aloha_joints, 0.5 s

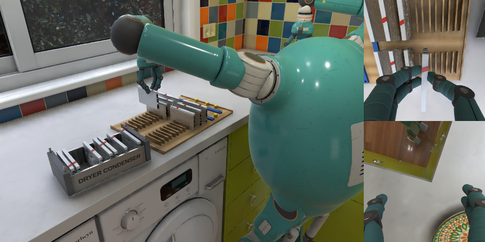R joints 72 105 -36 125 -63 99 -166, 311 -348 201, 1 1 -100, 84 54 1, 126, tips 0 -75 146, 12 74 147, -12 74 147. L joints 115 86 -98 104 -70 85 138, 440 336 149, 0 0 -100, -18 98 0, 5, tips 0 12 145, 12 -11 146, -12 -10 147. Torso joints 476. Base. Camera -514 767 525, 77 -46 -45, -52 -85 -3
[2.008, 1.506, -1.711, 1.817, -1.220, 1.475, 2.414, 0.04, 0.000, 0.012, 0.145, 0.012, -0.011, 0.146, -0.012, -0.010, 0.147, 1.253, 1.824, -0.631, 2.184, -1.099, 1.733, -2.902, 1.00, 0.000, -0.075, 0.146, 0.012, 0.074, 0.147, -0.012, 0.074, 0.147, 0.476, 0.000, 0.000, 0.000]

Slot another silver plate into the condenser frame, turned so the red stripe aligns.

[1.992, 1.683, -1.600, 1.879, -1.213, 1.609, 1.543, 0.00, 0.000, 0.000, 0.140, 0.012, -0.001, 0.143, -0.012, 0.000, 0.143, 1.253, 1.825, -0.631, 2.184, -1.098, 1.732, -2.903, 1.00, 0.000, -0.075, 0.146, 0.012, 0.074, 0.147, -0.012, 0.074, 0.147, 0.476, 0.000, 0.000, 0.000]
